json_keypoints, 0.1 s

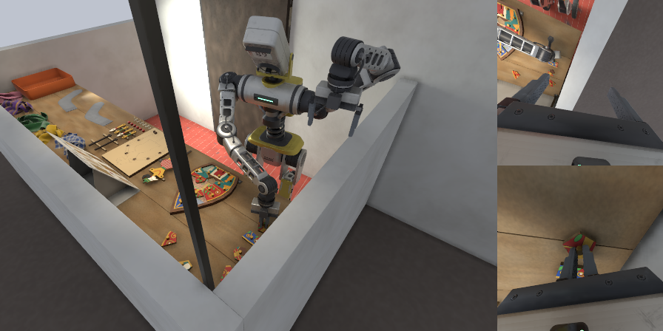R 440 170 28, 15 4 -99, -24 97 0, 12. L 377 339 539, 0 0 -100, 0 100 0, 110. Base. Camera 1062 454 960, -65 -37 -66, -49 87 -1
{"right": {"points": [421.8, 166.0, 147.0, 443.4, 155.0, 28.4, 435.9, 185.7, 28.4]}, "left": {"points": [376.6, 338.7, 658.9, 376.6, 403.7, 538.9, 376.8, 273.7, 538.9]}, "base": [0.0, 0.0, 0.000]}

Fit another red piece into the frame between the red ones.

{"right": {"points": [421.8, 166.0, 149.0, 442.1, 160.5, 30.4, 437.3, 180.2, 30.4]}, "base": [-0.1, 0.0, 0.000]}
